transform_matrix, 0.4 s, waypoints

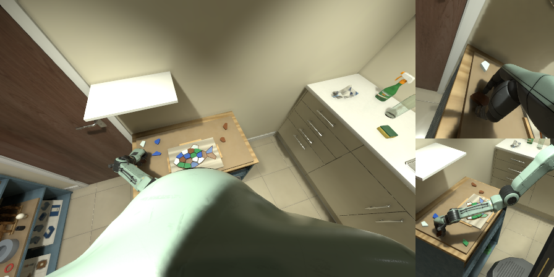R 572 398 40, 0 0 -100, 97 -22 0, 23, tips 19 27 149, 20 85 150, 8 52 89, -13 48 80. Base. Camera 98 -11 986, 52 -9 -85, -17 -99 0
matrix: 0.224 0.974 0.002 0.572 0.974 -0.224 -0.002 0.398 -0.002 0.003 -1.000 0.040; gripper: 0.023; thumb: 0.019 0.027 0.149; index: 0.020 0.085 0.150; middle: 0.008 0.052 0.089; ring: -0.013 0.048 0.080
base: 0.000 0.000 0.000

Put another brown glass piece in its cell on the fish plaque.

matrix: 0.224 0.975 0.003 0.573 0.975 -0.224 -0.001 0.398 0.000 0.003 -1.000 0.040; gripper: 0.018; thumb: 0.019 0.031 0.149; index: 0.020 0.081 0.150; middle: 0.007 0.053 0.089
